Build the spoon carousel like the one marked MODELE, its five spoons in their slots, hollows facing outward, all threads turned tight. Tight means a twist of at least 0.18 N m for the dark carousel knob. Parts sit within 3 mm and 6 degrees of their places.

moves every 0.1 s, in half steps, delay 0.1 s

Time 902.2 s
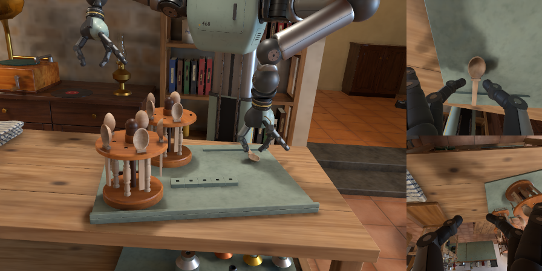C520 R406545527501591458600499501044t500468644i523603629m500530647r477603629e382472628 L545602496497598517401500485031t500525645i523397629m500477646r477399631e606489495

hold
hold
L500500502
L498504502500498500500
L498506504500496500500
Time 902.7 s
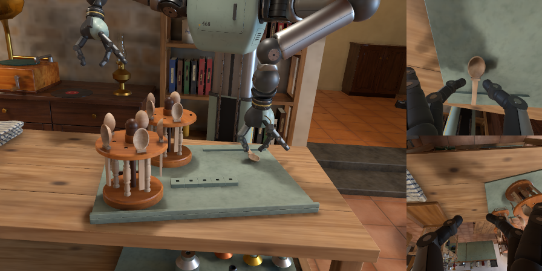C520 R406545527501591458600499501044t500468644i523603629m500530647r477603629e382472628 L544602496497598517401500484031t500525645i523397629m500477646r477399631e606489495

L498506504
L498506504500498500500
L498506504
L498506504
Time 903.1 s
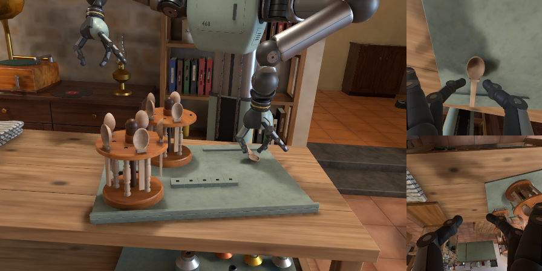C520 R406545527501591458600499501044t500468644i523603629m500530647r477603629e382472628 L544603496497598517402500482031t500525645i523397629m500477646r477399631e605490495

L500508502
L502508502
L502508502
L500508500
